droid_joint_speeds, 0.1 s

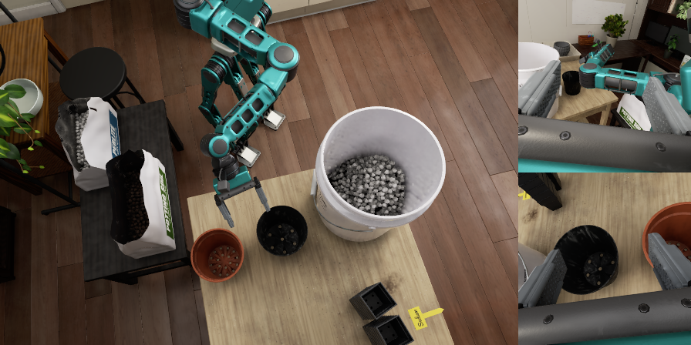R joints 83 -2 91 99 -36 -73 114, 470 -609 266, 65 -38 -66, -58 -81 -11, 94. L joints 67 37 3 135 -70 73 18, 260 98 618, 19 -98 -7, -98 -19 -3, 94. Torso joints 245. Camera 691 -786 1257, -24 27 -93, 84 54 -6

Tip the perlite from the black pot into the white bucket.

done
